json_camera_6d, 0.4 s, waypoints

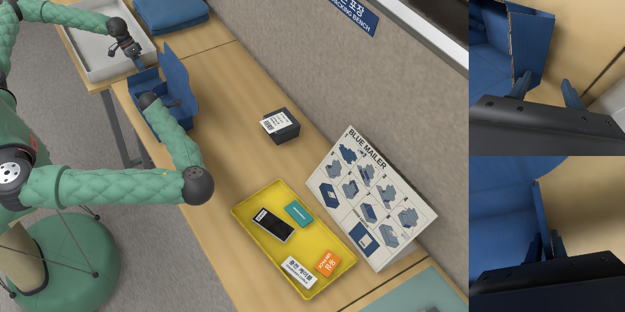R -234 -107 1839, 43 45 78, 52 59 -62, 20. L -413 -388 1969, 41 76 49, -45 -30 84, 60. Base. Camera 1421, 1 -61 -79
{"right": {"position": [-0.234, -0.107, 1.839], "rotation": [0.738, -0.675, -0.024, 0.517, 0.587, -0.623], "gripper": 0.020}, "left": {"position": [-0.413, -0.388, 1.969], "rotation": [-0.789, 0.572, -0.223, -0.453, -0.298, 0.840], "gripper": 0.060}, "base": [0.000, 0.000, 0.000]}

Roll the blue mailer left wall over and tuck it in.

{"right": {"position": [-0.233, -0.105, 1.842], "rotation": [0.733, -0.680, -0.036, 0.514, 0.586, -0.626], "gripper": 0.019}, "left": {"position": [-0.378, -0.342, 1.930], "rotation": [-0.667, 0.725, -0.172, -0.408, -0.162, 0.899], "gripper": 0.060}, "base": [0.000, 0.000, 0.000]}
